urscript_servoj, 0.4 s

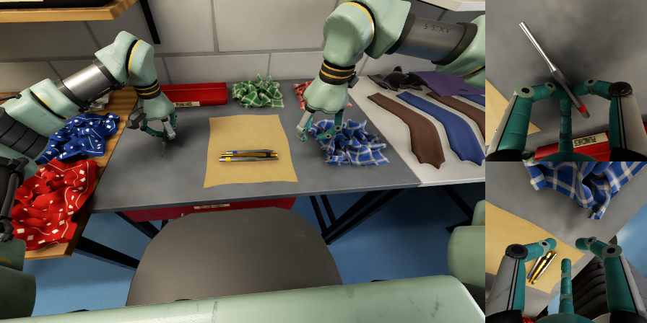R joints 108 46 -93 112 -114 116 27, 447 -219 880, 0 0 -100, -100 -1 0, 36, tips 0 -26 146, 22 13 147, -23 13 147. L joints 85 34 -75 89 -140 128 103, 549 199 804, 0 0 -100, -10 100 0, 7, tips 0 19 132, 5 -4 132, -7 -5 131. Torso joints 182. Base. Head -5 51. Camera 101 -6 1211, 62 -5 -78, -8 -100 0
servoj([1.8798, 0.8083, -1.6235, 1.9538, -1.9863, 2.0193, 0.4691]) # right
rq_move(190) # right
set_thumb([0.000, -0.026, 0.146]) # right
set_index([0.022, 0.013, 0.147]) # right
set_middle([-0.023, 0.013, 0.147]) # right
servoj([1.4824, 0.5988, -1.3055, 1.5450, -2.4499, 2.2301, 1.7991]) # left
rq_move(242) # left
set_thumb([0.000, 0.019, 0.132]) # left
set_index([0.005, -0.004, 0.132]) # left
set_middle([-0.007, -0.005, 0.131]) # left
set_torso([0.182])
set_base([0.000, 0.000, 0.0000])
set_head([-0.0817, 0.8970])

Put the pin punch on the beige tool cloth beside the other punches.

servoj([1.5356, 0.5783, -1.3224, 1.5791, -2.4158, 2.2607, 1.7345]) # left
rq_move(255) # left
set_thumb([0.000, 0.013, 0.129]) # left
set_index([-0.002, 0.002, 0.127]) # left
set_middle([-0.003, -0.001, 0.127]) # left
set_base([0.000, 0.000, 0.0001])
